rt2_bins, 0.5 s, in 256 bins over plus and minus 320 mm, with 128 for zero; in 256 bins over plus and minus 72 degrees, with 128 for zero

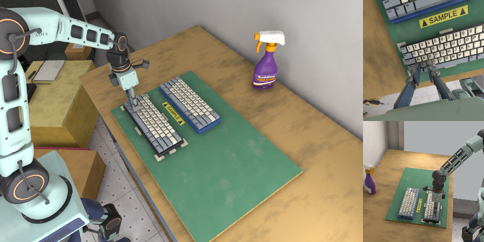R 420 198 1036, 0 0 -100, 0 -100 0, 22. Base. Camera 243 -511 1754, 30 56 -77, 83 -55 -8

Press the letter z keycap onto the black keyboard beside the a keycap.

0 131 128 129 128 118 128 254 128 128 128
